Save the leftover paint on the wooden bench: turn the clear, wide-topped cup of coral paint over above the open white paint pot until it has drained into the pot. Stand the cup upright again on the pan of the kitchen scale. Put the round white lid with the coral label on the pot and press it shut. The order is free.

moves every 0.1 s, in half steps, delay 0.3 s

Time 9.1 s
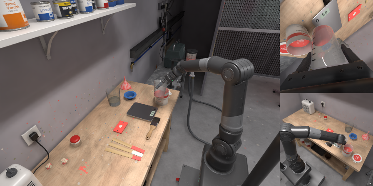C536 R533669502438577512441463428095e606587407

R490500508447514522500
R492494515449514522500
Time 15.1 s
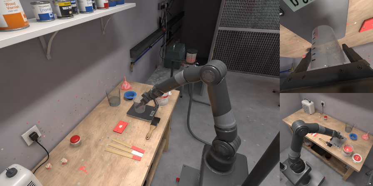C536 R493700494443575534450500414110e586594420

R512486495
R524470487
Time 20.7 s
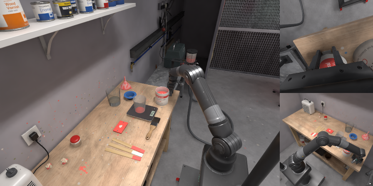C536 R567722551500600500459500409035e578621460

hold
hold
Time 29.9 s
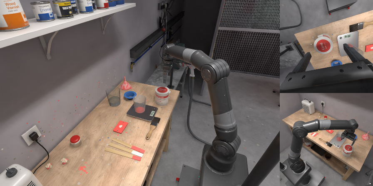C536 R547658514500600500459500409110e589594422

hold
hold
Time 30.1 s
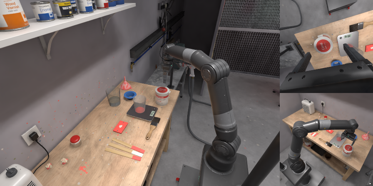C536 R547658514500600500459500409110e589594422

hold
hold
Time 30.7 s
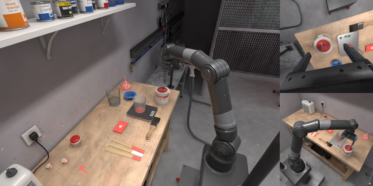C536 R547658514500600500459500409110e589594422

done
